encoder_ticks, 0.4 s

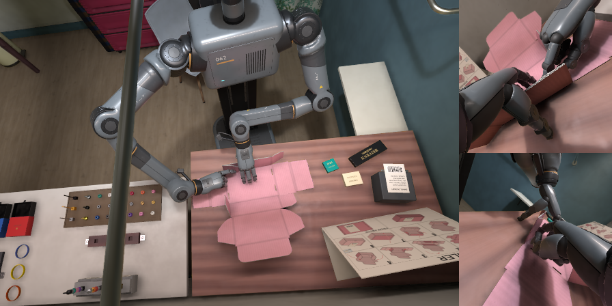R joints 66 73 -119 96 2 45 39, 413 -174 809, -5 35 -94, -11 93 35, 0, tips 35 77 95, 29 110 121, 6 40 65, -13 37 60. L joints 28 21 -81 112 -10 -93 89, 384 -72 816, 5 0 -100, -100 1 -5, 96, tips 17 13 122, 29 -106 123, 6 -106 125, -18 -107 121. Torso joints 674. Base. Camera 692 -101 1858, -35 -2 -94, 22 97 -10
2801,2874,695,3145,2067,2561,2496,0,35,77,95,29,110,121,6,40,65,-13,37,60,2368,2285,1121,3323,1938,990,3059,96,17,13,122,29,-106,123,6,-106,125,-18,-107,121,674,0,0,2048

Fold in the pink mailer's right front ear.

2800,2873,697,3133,2065,2567,2502,0,35,77,95,29,111,120,6,40,65,-13,37,59,2361,2286,1136,3306,1992,1011,3043,87,17,13,122,29,-107,123,6,-93,129,-18,-106,121,673,0,0,2048
